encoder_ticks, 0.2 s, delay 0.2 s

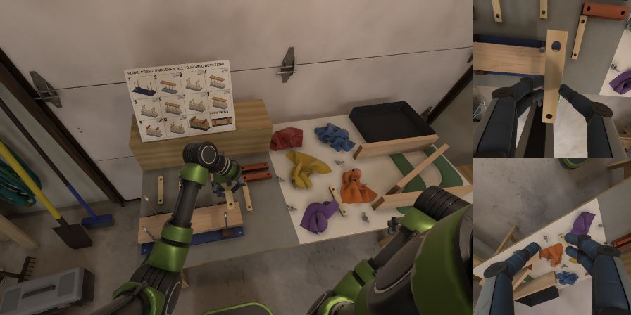R joints 59 -4 131 -23 -97 -129, 256 -548 292, 20 0 -98, 42 91 9, 40, tips 0 -29 146, 12 28 146, -12 28 147. L joints -26 18 96 36 -93 124, 513 -58 252, 0 -1 -100, 0 -100 1, 19, tips 0 18 145, 12 -18 146, -12 -18 146. Torso joints 779. Base. Camera 107 -11 977, 60 -11 -79, -18 -98 0
2723,2001,3533,1785,944,577,40,0,-29,146,12,28,146,-12,28,147,1754,2249,3137,2453,994,3460,19,0,18,145,12,-18,146,-12,-18,146,779,0,0,2048

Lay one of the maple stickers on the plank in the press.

2726,2002,3530,1787,946,575,40,0,-29,146,12,27,146,-12,28,147,1751,2249,3137,2451,996,3461,4,0,7,141,12,-9,144,-12,-7,143,779,6,45,2048
